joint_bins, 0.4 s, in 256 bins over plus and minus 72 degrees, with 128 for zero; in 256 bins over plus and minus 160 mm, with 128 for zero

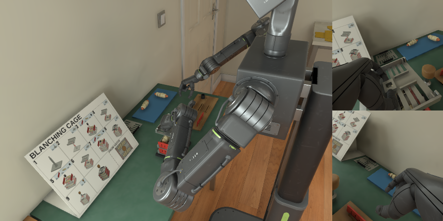R joints 73 80 -108 118 35 -17 68, 449 -261 132, 6 36 -93, 97 18 14, 19, tips 13 17 105, 13 62 106, 5 37 62, -8 34 55, -18 33 50. L joints 31 34 -66 130 11 -76 87, 399 1 140, 1 -42 -91, -100 -2 0, 10, tips 15 -23 91, 15 -53 92, 5 -38 53, -8 -36 47, -18 -35 43. Torso joints 849. Base. Camera 15 759 855, 38 -71 -59, -90 -44 -5

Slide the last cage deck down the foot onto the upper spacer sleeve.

128 128 128 128 128 128 128 61 128 128 128 128 128 128 128 128 128 128 128 128 128 128 128 123 128 124 118 119 139 130 0 128 128 128 128 128 128 128 128 128 128 128 128 128 128 128 128 128 128 128
